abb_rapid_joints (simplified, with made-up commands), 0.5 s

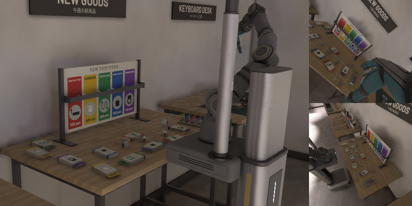R joints -39 -49 -61 72 -26 95 -37, 192 -324 482, 0 0 -100, 100 0 0, 81, tips 13 -10 103, 18 89 104, 3 90 105. Torso joints 575. Base. Camera -692 1283 622, 63 -74 -22, -76 -65 3
MoveAbsJ [-38.7,-48.7,-60.7,72.4,-26.0,95.1,-37.0], v10, fine, tool0;
g_MoveTo 80.6;
Set_thumb [12.6,-10.3,103.3];
Set_index [17.8,89.0,104.3];
Set_middle [3.4,89.6,105.3];
Set_torso [575.2];
Set_base [0.0,0.0,0.0];

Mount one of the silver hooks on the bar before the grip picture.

MoveAbsJ [-38.5,-48.8,-60.6,72.4,-26.0,95.1,-37.0], v300, fine, tool0;
Set_base [79.3,-95.8,3.5];
